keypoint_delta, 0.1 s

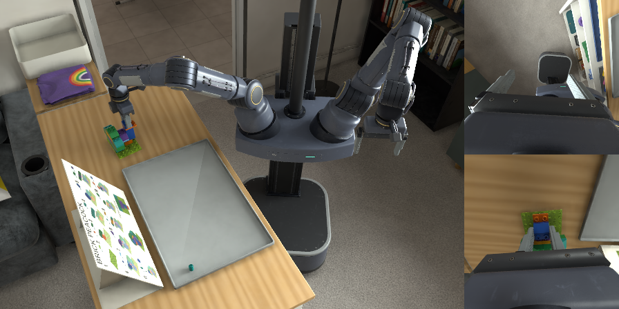R -424 1238 1272, -1 100 0, 55 0 -83, 30. L 427 1039 936, 0 100 0, -100 0 7, 110. Base. Camera 1348, -1 75 66, 100 1 0

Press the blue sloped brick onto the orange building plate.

R499501500496501509509500489 L498499500501501500501500500 B500500500
